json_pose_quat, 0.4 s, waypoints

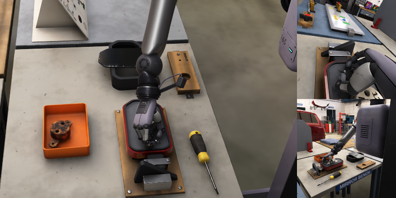R 440 41 52, -33 34 -88, 66 75 4, 10, tips 15 23 90, 15 56 92, 5 37 62, -8 34 55. Base. Camera 665 871 969, -17 -73 -67, -98 18 6
{"arm": {"position": [0.440, 0.041, 0.052], "rotation": [0.220, -0.337, -0.909, -0.106], "gripper": 0.010, "thumb": [0.015, 0.023, 0.090], "index": [0.015, 0.056, 0.092], "middle": [0.005, 0.037, 0.062], "ring": [-0.008, 0.034, 0.055]}, "base": [0.000, 0.000, 0.000]}

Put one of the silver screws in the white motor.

{"arm": {"position": [0.441, 0.041, 0.045], "rotation": [0.222, -0.325, -0.913, -0.102], "index": [0.015, 0.055, 0.091]}}
